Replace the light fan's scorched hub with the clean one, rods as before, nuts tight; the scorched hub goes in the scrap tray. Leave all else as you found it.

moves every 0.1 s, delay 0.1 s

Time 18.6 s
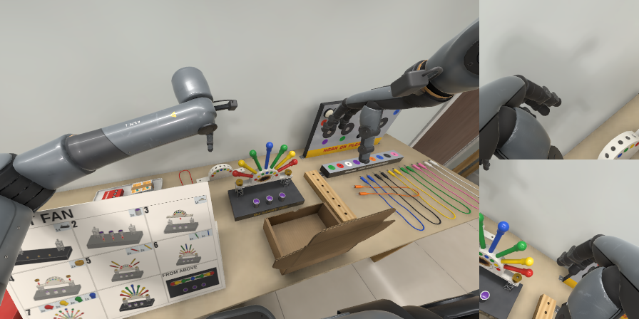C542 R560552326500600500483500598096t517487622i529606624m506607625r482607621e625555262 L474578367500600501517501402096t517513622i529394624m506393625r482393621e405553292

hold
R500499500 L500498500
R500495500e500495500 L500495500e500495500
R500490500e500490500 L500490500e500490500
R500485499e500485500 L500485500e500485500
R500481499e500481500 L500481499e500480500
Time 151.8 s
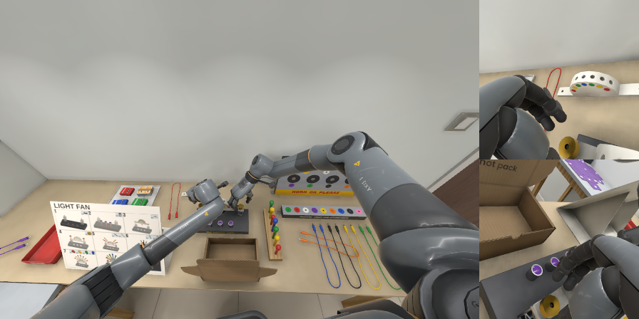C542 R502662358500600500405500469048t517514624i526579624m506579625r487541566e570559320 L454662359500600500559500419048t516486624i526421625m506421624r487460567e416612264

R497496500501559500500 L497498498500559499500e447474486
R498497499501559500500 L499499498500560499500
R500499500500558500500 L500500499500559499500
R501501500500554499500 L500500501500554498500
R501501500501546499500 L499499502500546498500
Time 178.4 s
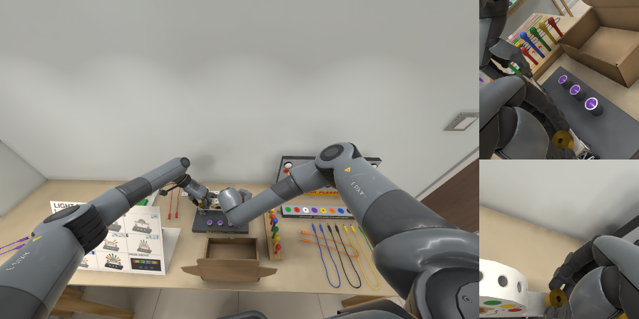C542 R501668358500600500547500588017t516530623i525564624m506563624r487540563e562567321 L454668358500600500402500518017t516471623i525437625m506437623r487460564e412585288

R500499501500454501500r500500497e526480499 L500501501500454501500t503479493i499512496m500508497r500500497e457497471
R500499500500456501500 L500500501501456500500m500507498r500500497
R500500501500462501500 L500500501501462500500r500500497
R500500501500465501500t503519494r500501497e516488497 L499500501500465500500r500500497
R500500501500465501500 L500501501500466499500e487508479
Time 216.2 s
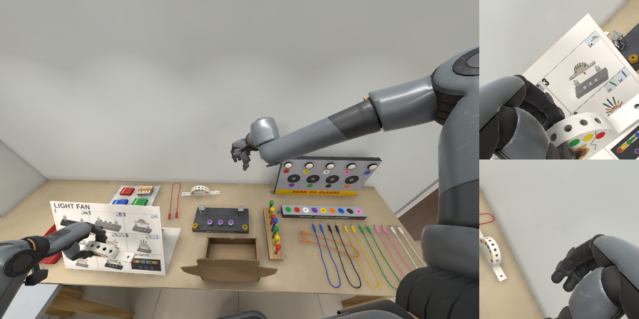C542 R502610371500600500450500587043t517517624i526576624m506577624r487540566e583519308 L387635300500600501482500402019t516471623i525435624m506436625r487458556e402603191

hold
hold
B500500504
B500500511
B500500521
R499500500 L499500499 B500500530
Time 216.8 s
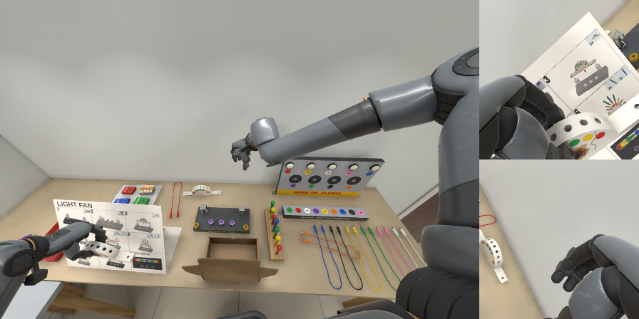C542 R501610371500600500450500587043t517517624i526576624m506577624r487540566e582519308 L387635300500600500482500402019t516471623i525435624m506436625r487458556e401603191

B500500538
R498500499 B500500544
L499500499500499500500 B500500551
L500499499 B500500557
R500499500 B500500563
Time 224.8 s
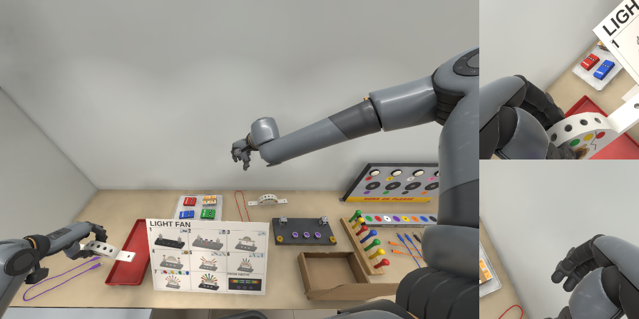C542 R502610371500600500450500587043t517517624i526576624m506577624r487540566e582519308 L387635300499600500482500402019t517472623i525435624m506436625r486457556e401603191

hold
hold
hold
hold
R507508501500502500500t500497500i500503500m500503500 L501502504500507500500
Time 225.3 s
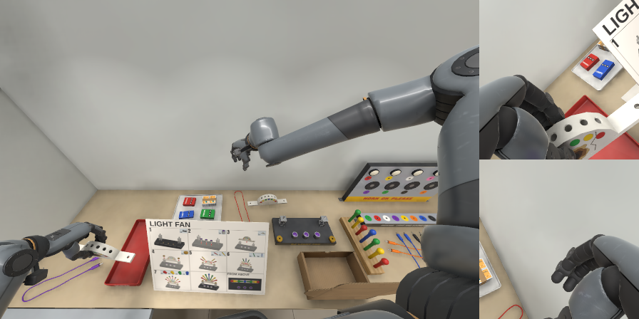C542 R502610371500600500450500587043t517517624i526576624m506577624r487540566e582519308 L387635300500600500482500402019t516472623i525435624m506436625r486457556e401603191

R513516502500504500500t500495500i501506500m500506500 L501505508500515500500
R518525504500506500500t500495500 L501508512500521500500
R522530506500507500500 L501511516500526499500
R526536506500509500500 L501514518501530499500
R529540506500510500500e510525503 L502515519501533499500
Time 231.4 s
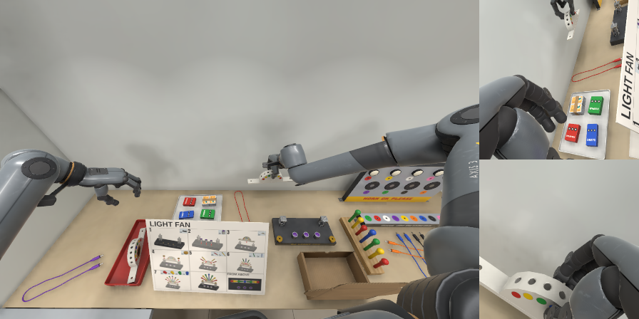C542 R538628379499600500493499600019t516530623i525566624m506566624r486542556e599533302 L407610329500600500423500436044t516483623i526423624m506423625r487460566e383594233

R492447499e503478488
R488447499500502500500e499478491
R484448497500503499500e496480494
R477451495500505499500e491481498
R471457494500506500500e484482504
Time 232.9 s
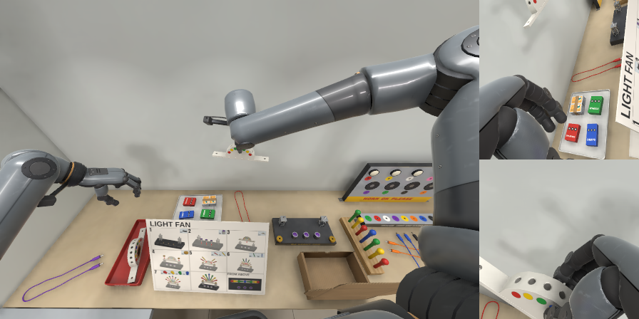C542 R501590371500600500517501598019t516530623i525566624m506566624r486542556e577515309 L407611329500600500423500436044t516483623i526423624m506423625r487460566e383594233

hold
R500499499
B500500502
B500500507
B500500516
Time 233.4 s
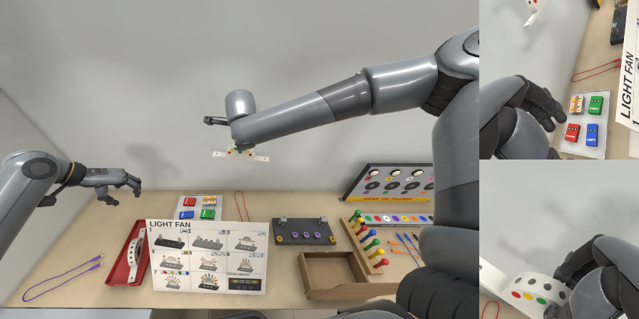C542 R501590371499600500517501599019t516530623i525566624m506566624r486542556e577515309 L407610329500600500423500436044t516483623i526423624m506423625r487460566e383594233

B500500525
R498500500 L499500499500499500500 B500500534
B500500541
R498499499 L498500499 B500500548
B500500553
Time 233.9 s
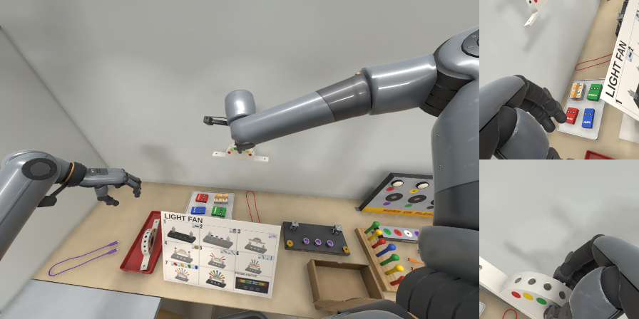C542 R501590371499600499517501599019t516530623i525566624m506566624r486542556e577515309 L407610329500600500424500435044t516483623i526423624m506423625r487460566e383594232

R499499499 B500500559
L500499499 B500500564
B500500570
L499500499 B500500574
B500500578
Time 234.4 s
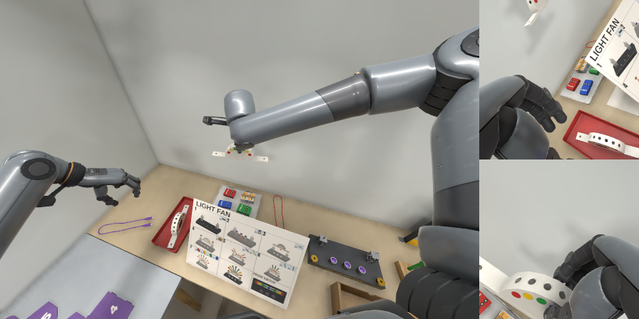C542 R501590371499600499517501599019t516530623i525566624m506566624r486542556e576515309 L407610329500600500424500436044t516483623i526423624m506423625r487460566e383594232

B500500582
B500500583
B500500583
B500500583
R500499500 B500500583
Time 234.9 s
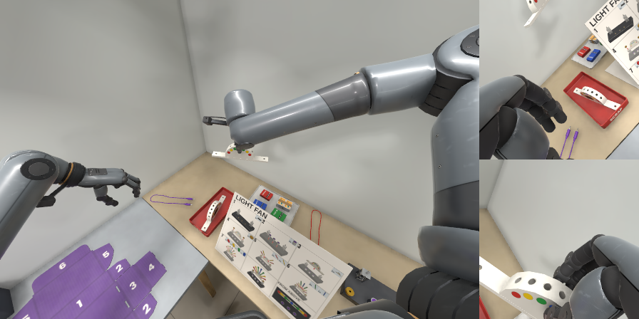C542 R501590371500600499517501599019t516530623i525566624m506566624r486542556e577515309 L407610329500600500424500436044t516483623i526423624m506423625r487460566e383594232

B500500582
B500500579
B500500575
B500500571
B500500567
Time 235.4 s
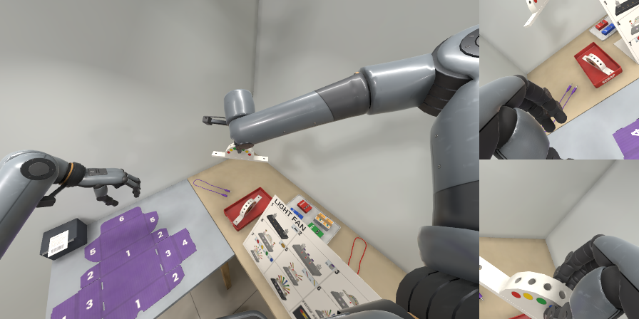C542 R501590371500600499517501599019t516530623i525566624m506566624r486542556e576515309 L407611329500600500424500436044t516483623i526423624m506423625r487460566e383594232

B500500561
R501500499 B500500555
B500500548
R502500500 B500500541
L502500500 B500500534
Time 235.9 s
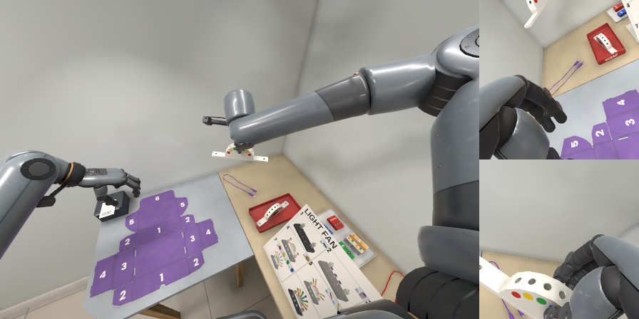C542 R501590371500600500517501599019t516530623i525566624m506566624r486542556e577515309 L407610329500600500424500436044t516483623i526423624m506423625r487460566e383594232

B500500526
B500500518
R501499500 B500500510
R502499500 L501499501 B498500503
B492500499
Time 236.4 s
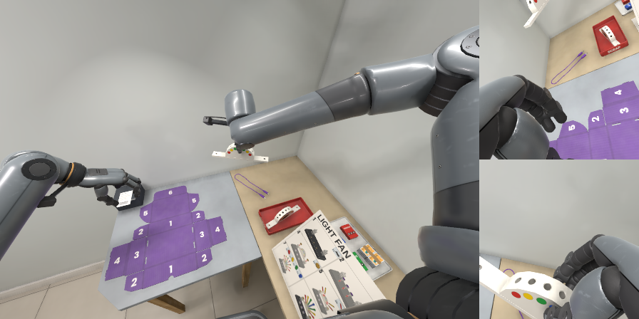C542 R501590371500600499517501599019t516530623i525566624m506566624r486542556e577515309 L407611329500600500424500436044t516483623i526423624m506423625r487460566e383594232

B483500499
R501498496501500500500 B473500499
B463500499
B455500499
B448500499
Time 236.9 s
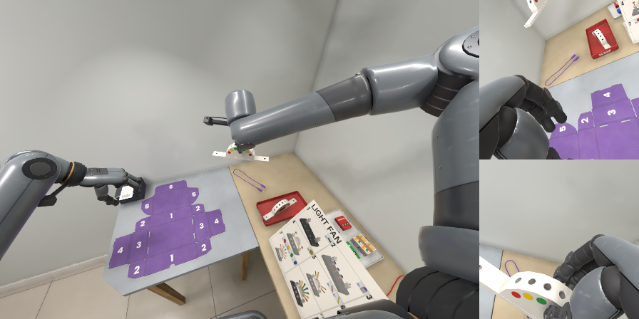C542 R501590371500600500517500599019t516530623i525566624m506566624r486542556e577515308 L407611329500600499424500436044t516483623i526423624m506423625r487460566e383594232

L501499498 B442500499
Rt507537482m500480490r500501500 B438500499
B434500499
B432500499
B431500499
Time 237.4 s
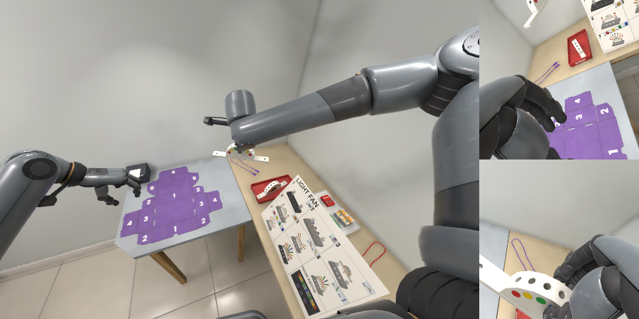C542 R501590371500600500517500599019t517530623i525566624m506565624r486543556e577515308 L407610329500600499424500436044t516483623i526423624m506423625r487460566e383594232

R500499499 B432500499
B434500499
B439500499
B444500499
B450500499
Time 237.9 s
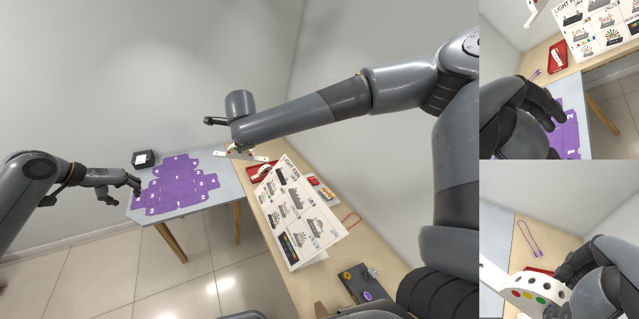C542 R501590371500600500517500599019t517530623i525566624m506565624r486543556e577515310 L407610329500600500424500436044t516483623i526423624m506423625r487460566e383594233

B457500499
B465500499
B475500500
B485500500
Rt505537482i498478491m500481491
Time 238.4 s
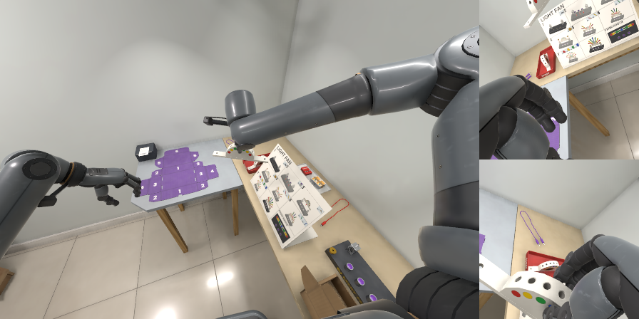C542 R501589371500600501517499599019t517530623i525566624m506565624r486543556e577515310 L407610329500600500424500436044t516483623i526423624m506423625r487460566e382594234

B499500496
B500500489
B500500480
B500500471
R503499498 B500500464
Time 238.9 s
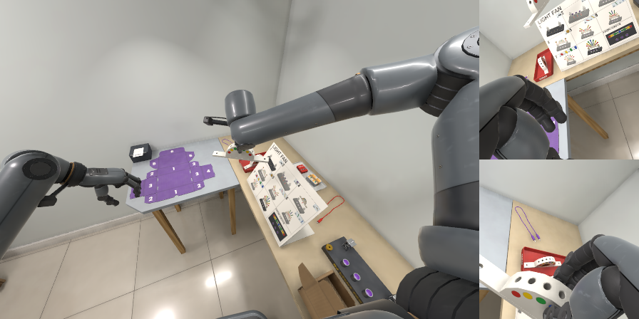C542 R501590371500600500517500599019t517530623i525566624m506565624r486543556e577515309 L407611329500600500424500436044t516483623i526423624m506423625r487460566e383594233

L502499500500501500500 B500500457
B500500451
R501500501 L501501502 B500500444
R501499500500501500500 B500500439
B500500433
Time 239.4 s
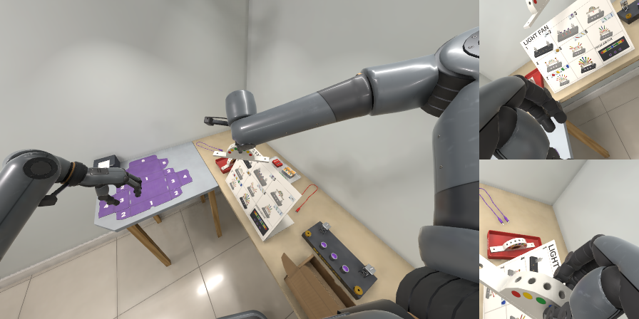C542 R502590371500600500518500598019t517530623i525566624m506565624r486543556e577515308 L408611329500600500423500436044t516483623i526423624m506423625r487460566e383594233

B500500428
B500500424
R501500500 B500500422
B500500420
B500500417
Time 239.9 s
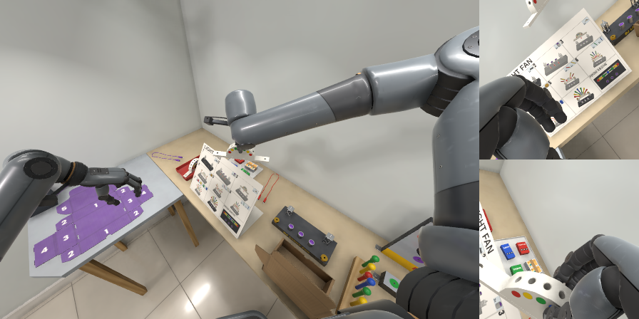C542 R502590371500600500518500598019t517530623i525566624m506565624r486543556e577515309 L407611329500600499423500436044t516483623i526423624m506423625r487460566e383594233

B500500416
B500500416
R501499499 L501499500 B500500417
B500500418
Rt504537483 B500500421
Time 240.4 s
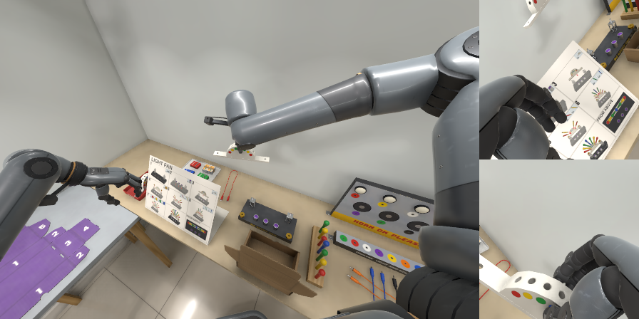C542 R502590371500600500518500598019t517530623i525566624m506565624r486543556e577515309 L408610329500600499423500436044t516483623i526423624m506423625r487460566e383594233

B500500424
B500500428
B500500434
B500500439
L499500499 B500500444
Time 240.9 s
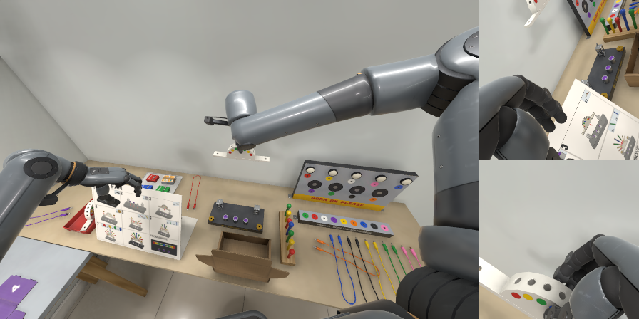C542 R502590371500600500518500598019t516529623i525565624m506566624r486543556e577515309 L407610329500600499423500436044t516483623i526423624m506423625r487460566e383594233

B500500450
R499499499 B500500457
B500500465
R498500499 L499500498 B500500473
B500500480
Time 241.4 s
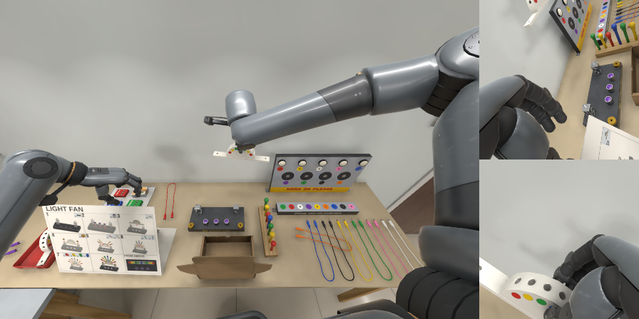C542 R501590371500600500518500598019t516529623i525565624m506566624r486543556e577515309 L407610329500600499423500436044t516483623i526423624m506423625r487460566e382594233

B500500488
R498499500 L499500499
R499499500
hold
hold
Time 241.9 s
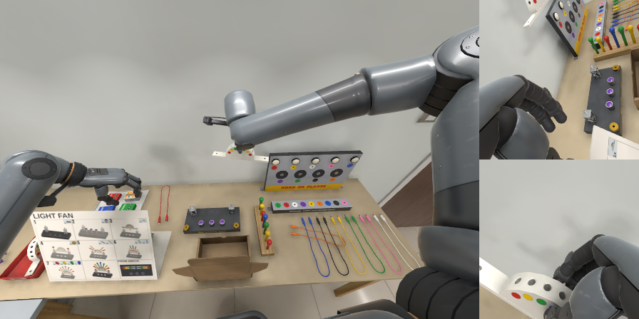C542 R501590371500600500518500598019t516529623i525565624m506566624r486543556e577515309 L407611329500600500423500436044t516483623i526423624m506423625r487460566e383594233

hold
hold
R495508498500499500500t506538483
R488518496500498500500
R483528494500497500500
R480534493500496500500
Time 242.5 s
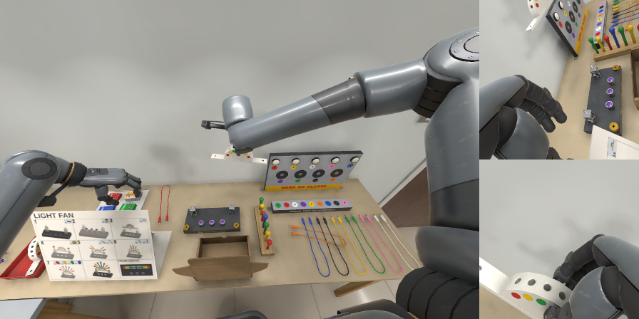C542 R498595370500600500516500599019t516529623i525565624m506565624r486543556e573518312 L407610329500600500423500436044t516483623i526423624m506423625r487460566e383594233

R477540493500495500500e479517514
R476543492500495501500e476519514
R475545491500495501500e475524514
R474546491500495500500e474527513
R474546490500495500500e473529511
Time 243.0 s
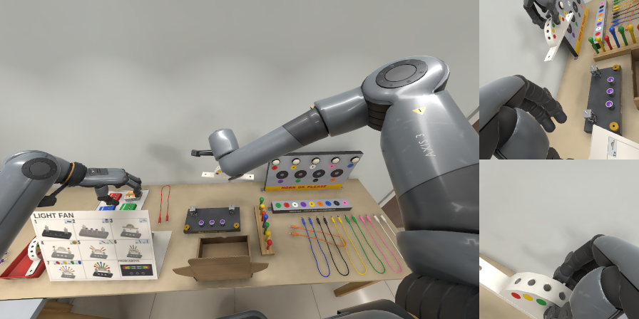C542 R485618366500600500507500600019t516529623i525565624m506565624r486543556e560530319 L407611329500600500423500436044t516483623i526423624m506423625r487460566e383594233

R474545491500495501500e474531509
R475544491500495501500e474530506
R476543491501495501500e474531504
R479539492501496501500t507538482e478530502
R481533493500496501500e481527500
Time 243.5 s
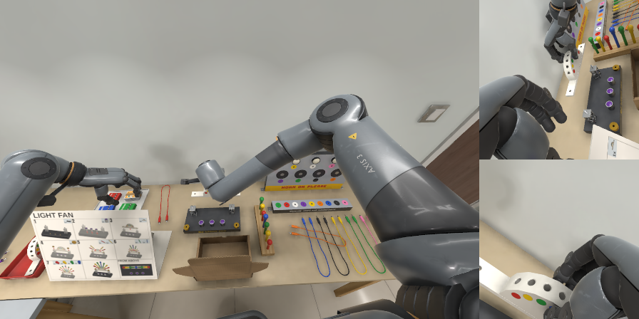C542 R471643361500600500498500600019t516529623i525565624m506565624r486543556e546547322 L407610329500600500423500436044t516483623i526423624m506423625r487460566e383594233

R488527496e485522500
R494521498500499500500
R498512499
hold
hold
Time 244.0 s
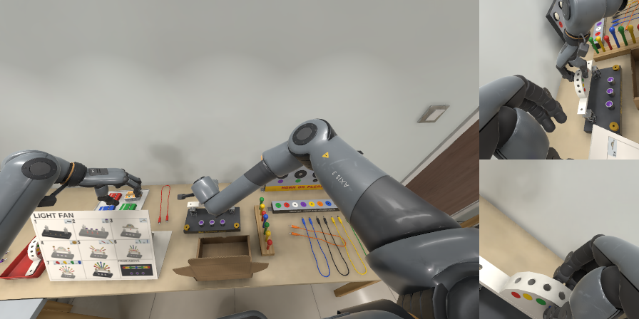C542 R466654360500600500495500600019t516529623i525565624m506565624r486543556e541554322 L407611329500600500423500436044t516483623i526423624m506423625r487460566e383594233

hold
hold
R502500499
R504501498500501501500
R503502499
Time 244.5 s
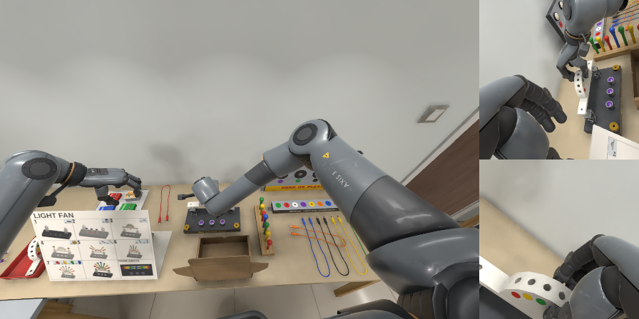C542 R467654359499600500496500600019t516529623i525565624m506565624r486543556e542554322 L407611329500600500423500436044t516483623i526423624m506423625r487460566e383594233

R501503500
R500504500
R500505499
R500506499
R500507500
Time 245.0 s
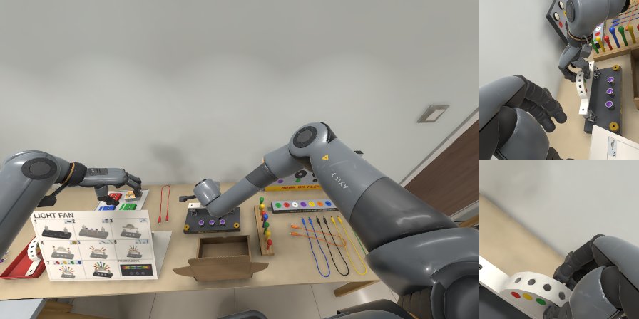C542 R467657359499600500496500600019t516529623i525565624m506565624r486543556e542556322 L407611329500600500423500436044t516483623i526423624m506423625r487460566e383594233

R500507500
R500507500
R500506500
R500505499
hold
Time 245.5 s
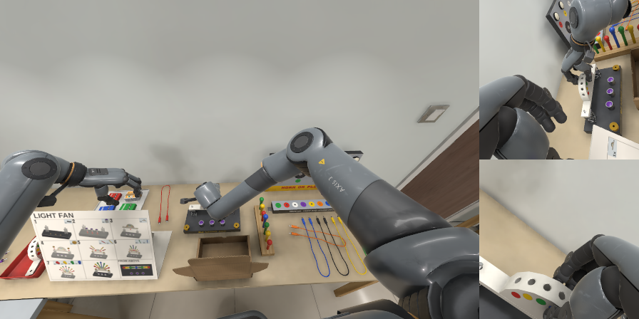C542 R467661359499600500496500600019t516529623i525565624m506565624r486543556e541559322 L407611329500600500423500436044t516483623i526423624m506423625r487460566e383594233

hold
R501501500t504530488i499483494m500485493 L507503502500494500500t500502500i500498500m500498500
Rt501511497i500494498m500495498 L515507505500486500500
Rt500499500i500501500m500501500 L522512507500480501500
Rt500499500i500501500m500501500 L528516508500476501500
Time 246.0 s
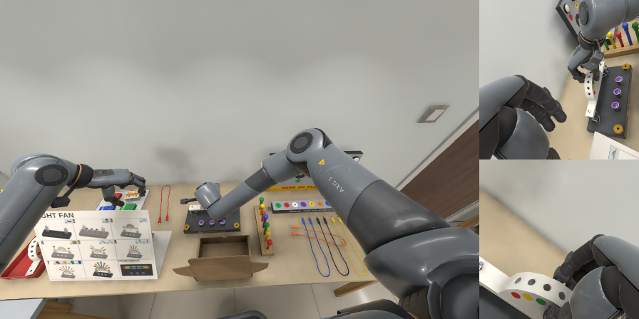C542 R467661360499600500496500600022t516528623i525566624m506566624r486543556e541559322 L413614331500600499436500423047t516485623i526421624m506421625r487460566e384596231

R500500500t500498500i500502500m500502500 L533520510500472501500
R500499500t500498500i500502500m500502500 L535524511500470500500
R500498500t500494500i501506500m500506500r500499502 L535531511500471500500
R500496500t500488500i501512500m500511500r500499505 L533538510501473501500e527529506
R500488500r500499505e500488501 L527543507501478501500
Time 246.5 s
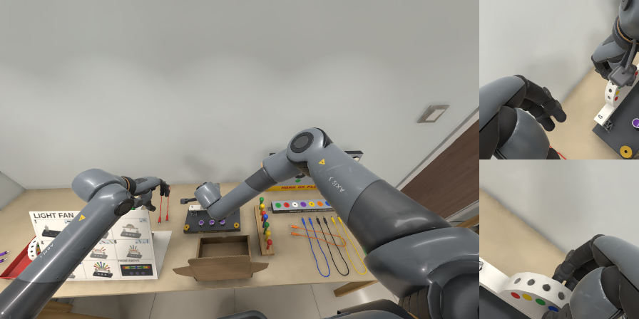C542 R467660359499600500496500600035t516521623i526573624m506573624r487542558e542559322 L430629336500600499484499401047t516485623i526421624m506421625r487460566e393607233

R501481500500499500500i501505500r500499505 L521547505500483501500
R506478497500495499500r500499505 L514551503500488501500
R513482493500489499500i500500501m500500501r500499504 L510553501501492500500
R523492488500481500500r500499504 L507553500500495500500
R531502483500474501500t501500500r500499502e541488500 L505550500500497501500
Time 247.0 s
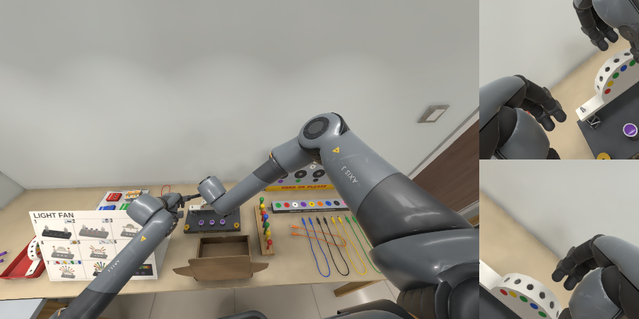C542 R473651357500600500479500598048t516514623i526579625m506579625r487541565e551549323 L438656339501600500505500400047t516485623i526421624m506421625r487460566e406617231

R535508480499471501500 L503545500
R535509479499470500500 L501539499
R534510479499469500500 L500531499
R533512480500470501500 L500523499
R528522483500475501500 L499513499
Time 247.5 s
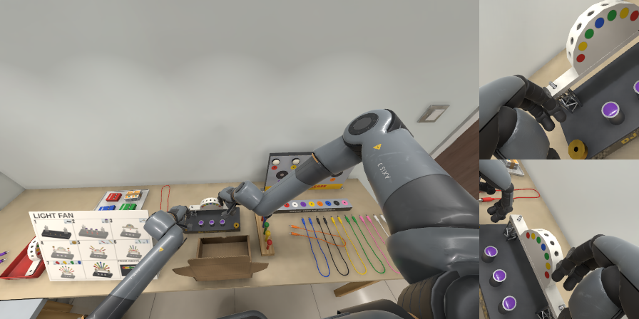C542 R491656346500600500430499572048t517514623i526579625m506579625r487540567e575549319 L438675338500600500506500400047t516485623i526421624m506421625r487460566e411620229

R522533487499482500500
R512537493499490500500e509530495 L500500500
R503534498
R499527500
R499520500
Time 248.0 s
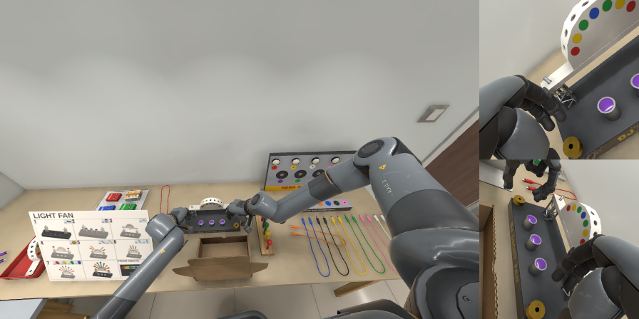C542 R497673342500600500419500559048t517514623i526579625m506579625r487540567e580564316 L438676338500600500506500400047t516485623i526421624m506421625r487460566e411620229

R500511499
R501504499
hold
hold
Le496497502
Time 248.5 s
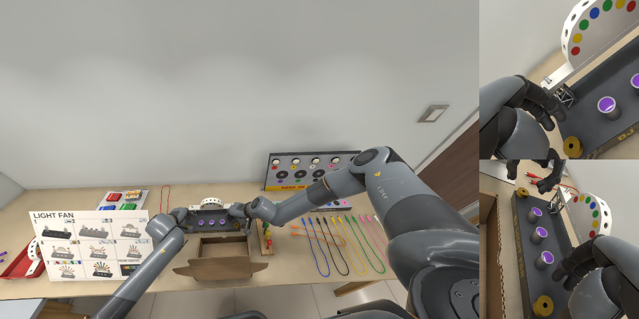C542 R497676342500600500419500559048t517514623i526579625m506579625r487540567e580567316 L438676338500600500506500400047t516485623i526421624m506421625r487460566e411620229

L500500501e483489508
L500499501e470480514
Le466475518
Le468473520
Le472472521
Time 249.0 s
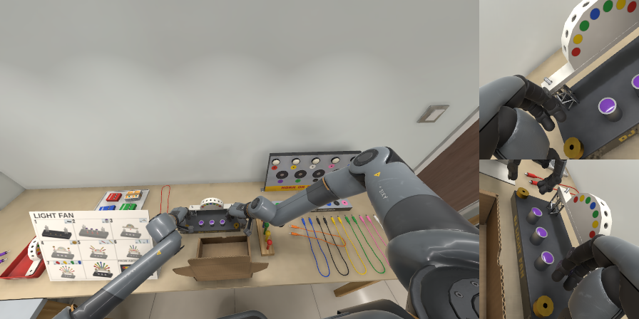C542 R497676342500600500419500559048t517514623i526579625m506579625r487540567e580567316 L438676338500600500507500400047t516485623i526421624m506421625r487460566e397610237

L500499501e476471522
Le479470523
L500500500501500500500e483470523
Le486470524
Le489471524
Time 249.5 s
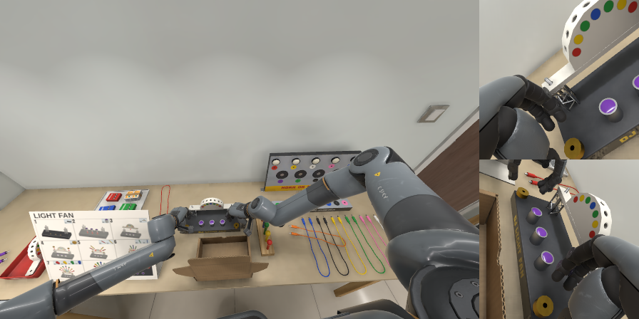C542 R497677342500600500419500559048t517514623i526579625m506579625r487540567e580567316 L438677338500600501507501400047t516485623i526421624m506421625r487460566e387594249

L500499501e493473524
Le495476520
L500499500
hold
hold
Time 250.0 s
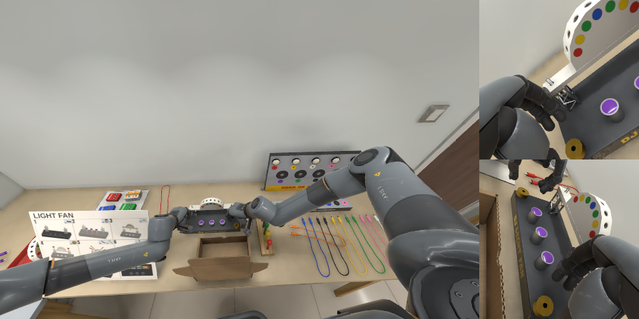C542 R497676342500600500419500559048t517514623i526579625m506579625r487540567e580567316 L438676338500600500507500400047t516485623i526421624m506421625r487460566e384585257

hold
R499509500t500506501i499494500m500494500 L500509501t500494500i499505500m500506499
R499518500t500511501i499488500m500488500 L500517501t500489500i499511500m500512499
R500519500t500512500i499487499m500488499 L500518501t500488500i499511500m500512500
R501514500t500511500i499487500m500488500 L500513500t500490500i499511500m500511500
